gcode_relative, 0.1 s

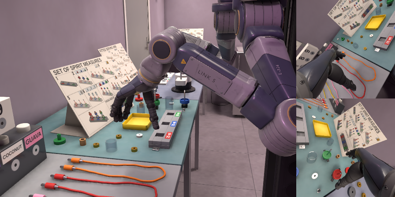R 393 -451 147, 0 0 -100, 82 57 0, 96, tips 15 -12 123, 21 106 124, 4 106 125, -13 107 122, -28 104 102. L 394 267 178, 0 0 -100, -82 58 0, 96, tips 15 12 123, 21 -106 124, 4 -106 125, -13 -107 122, -28 -104 102. Base. Camera 293 964 447, 10 -95 -28, -99 -9 -4

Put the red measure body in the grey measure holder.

M100 (base) 20.0 -20.7 -1.5
